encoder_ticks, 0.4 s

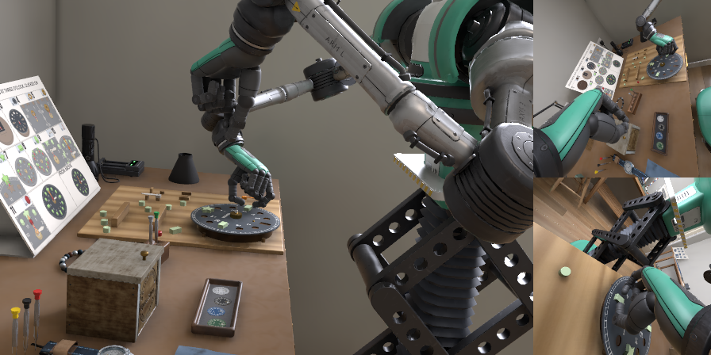R joints 54 54 -72 94 108 -86 -132, 357 -177 818, 7 30 -95, -94 35 4, 9, tips 18 29 107, 18 61 108, 7 44 63, -10 43 56, -22 41 51. L joints 26 58 -2 124 87 -89 -15, 402 234 1061, -1 0 -100, -57 82 0, 0, tips 14 -41 123, 18 -51 126, 6 -44 68, -10 -42 60, -21 -40 54. Torso joints 291. Base. Camera 386 1011 1206, -5 -97 -26, -99 3 10
2658,2660,1233,3122,3273,1069,542,9,18,29,107,18,61,108,7,44,63,-10,43,56,-22,41,51,2344,2706,2031,3461,3033,1034,1872,0,14,-41,123,18,-51,126,6,-44,68,-10,-42,60,-21,-40,54,291,0,0,2048

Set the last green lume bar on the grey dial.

2672,2724,1243,3204,3303,1202,769,11,18,29,106,18,66,108,7,44,74,-11,41,64,-22,39,55,2343,2706,2031,3461,3033,1034,1872,0,15,-43,122,19,-49,125,6,-44,68,-10,-42,60,-21,-40,54,291,0,0,2048
